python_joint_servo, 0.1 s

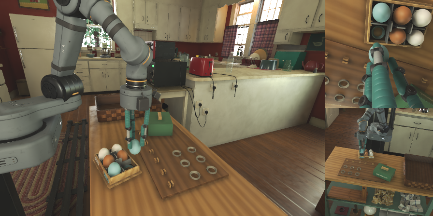R joints -32 73 14 121 -16 55 63, 403 -101 121, -4 2 -100, -89 46 4, 35. Torso joints 653. Base. Camera 277 -580 434, 40 85 -35, 91 -42 4
arm.servo_j([-0.565, 1.273, 0.242, 2.113, -0.273, 0.965, 1.094])
arm.gripper.move(0.035)
torso.move(0.653)
base.move(0.000, 0.000, 0.000)

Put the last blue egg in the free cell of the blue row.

arm.servo_j([-0.479, 1.336, 0.217, 2.172, -0.175, 0.998, 0.850])
arm.gripper.move(0.031)
